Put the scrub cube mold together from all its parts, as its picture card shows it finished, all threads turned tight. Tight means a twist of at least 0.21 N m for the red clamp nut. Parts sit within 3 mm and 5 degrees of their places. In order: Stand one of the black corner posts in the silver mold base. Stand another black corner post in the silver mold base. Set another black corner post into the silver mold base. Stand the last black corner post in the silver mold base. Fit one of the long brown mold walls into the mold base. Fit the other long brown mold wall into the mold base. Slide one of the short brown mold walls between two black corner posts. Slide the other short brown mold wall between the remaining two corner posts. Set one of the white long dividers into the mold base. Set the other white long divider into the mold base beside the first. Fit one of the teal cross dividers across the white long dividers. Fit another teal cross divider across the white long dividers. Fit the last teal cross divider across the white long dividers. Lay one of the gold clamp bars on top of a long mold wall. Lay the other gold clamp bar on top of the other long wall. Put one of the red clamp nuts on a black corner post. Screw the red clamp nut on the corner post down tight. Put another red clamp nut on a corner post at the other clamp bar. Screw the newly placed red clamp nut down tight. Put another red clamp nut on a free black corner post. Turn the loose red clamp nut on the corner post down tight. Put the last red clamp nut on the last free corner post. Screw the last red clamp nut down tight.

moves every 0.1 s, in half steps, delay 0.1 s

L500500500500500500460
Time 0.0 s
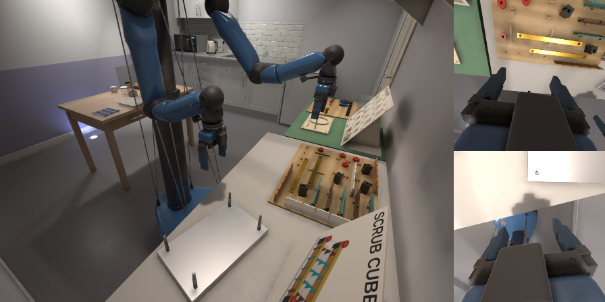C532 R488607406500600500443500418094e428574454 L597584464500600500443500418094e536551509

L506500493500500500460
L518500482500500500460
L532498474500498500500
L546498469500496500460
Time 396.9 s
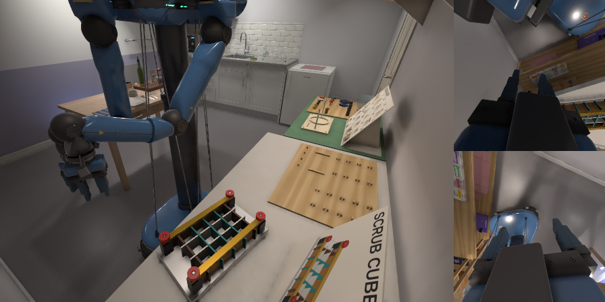C532 R374632396500600500400500502094e381599471 L399616372500600500592500539041e451579429

done
